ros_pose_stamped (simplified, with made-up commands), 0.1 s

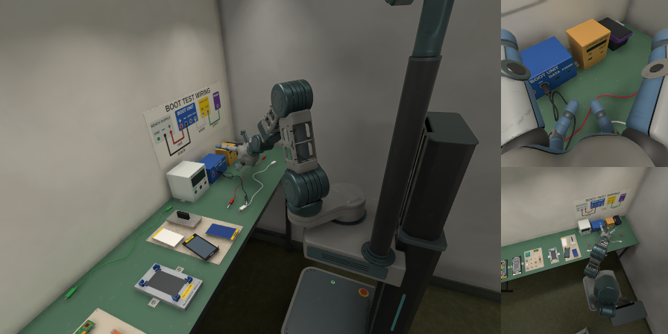R 566 -151 86, 69 -39 -61, -72 -34 -60, 135, tips 0 -126 136, 126 0 136, 0 28 158, -28 0 158. Base. Camera 6 752 635, 42 -76 -49, -89 -44 -9
pose: {position: {x: 0.5661, y: -0.1508, z: 0.0860}, orientation: {x: -0.693, y: 0.571, z: -0.434, w: 0.076}}
gripper: {position: 0.1351}
thumb: {thumb_x: 0.0000, thumb_y: -0.1262, thumb_z: 0.1359}
index: {index_x: 0.1256, index_y: 0.0000, index_z: 0.1361}
middle: {middle_x: 0.0000, middle_y: 0.0280, middle_z: 0.1580}
ring: {ring_x: -0.0282, ring_y: 0.0000, ring_z: 0.1578}
base: {forward: 0.0000, left: 0.0000, turn_left: 0.000}

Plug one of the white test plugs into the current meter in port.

pose: {position: {x: 0.5460, y: -0.1778, z: 0.0850}, orientation: {x: -0.617, y: 0.649, z: -0.445, w: 0.013}}
gripper: {position: 0.1350}
thumb: {thumb_x: 0.0000, thumb_y: -0.1260, thumb_z: 0.1361}
index: {index_x: 0.1257, index_y: 0.0000, index_z: 0.1362}
ring: {ring_x: -0.0281, ring_y: 0.0000, ring_z: 0.1584}
